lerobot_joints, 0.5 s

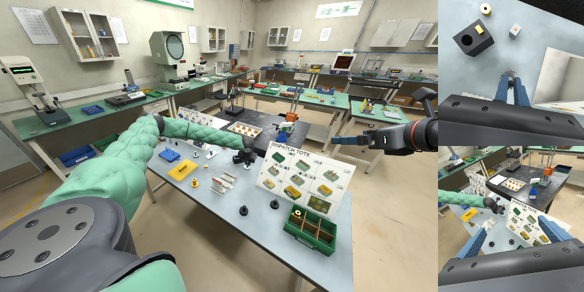R joints 50 29 -25 133 -121 90 17, 673 -60 526, 56 63 -54, 76 -65 4, 110. L joints 81 51 -103 97 -117 59 59, 855 322 91, 34 2 -94, 6 -100 0, 13. Torso joints 781. Base. Camera 138 53 757, 67 47 -58, 57 -82 0
{"right_j1.pos": 50.4, "right_j2.pos": 29.0, "right_j3.pos": -25.5, "right_j4.pos": 132.6, "right_j5.pos": -120.9, "right_j6.pos": 89.6, "right_j7.pos": 16.8, "right_grip.pos": 100, "left_j1.pos": 81.1, "left_j2.pos": 51.1, "left_j3.pos": -103.3, "left_j4.pos": 97.0, "left_j5.pos": -117.0, "left_j6.pos": 59.1, "left_j7.pos": 59.3, "left_grip.pos": 12, "t1.pos": 781.2, "forward.pos": 0.0, "left.pos": 0.0, "turn_left.pos": 0.0}

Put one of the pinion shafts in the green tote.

{"right_j1.pos": 50.3, "right_j2.pos": 29.0, "right_j3.pos": -25.5, "right_j4.pos": 132.5, "right_j5.pos": -120.9, "right_j6.pos": 89.5, "right_j7.pos": 16.7, "right_grip.pos": 100, "left_j1.pos": 85.2, "left_j2.pos": 51.8, "left_j3.pos": -101.8, "left_j4.pos": 108.7, "left_j5.pos": -117.2, "left_j6.pos": 67.3, "left_j7.pos": 67.1, "left_grip.pos": 0, "t1.pos": 781.8, "forward.pos": 0.0, "left.pos": 0.0, "turn_left.pos": 0.0}
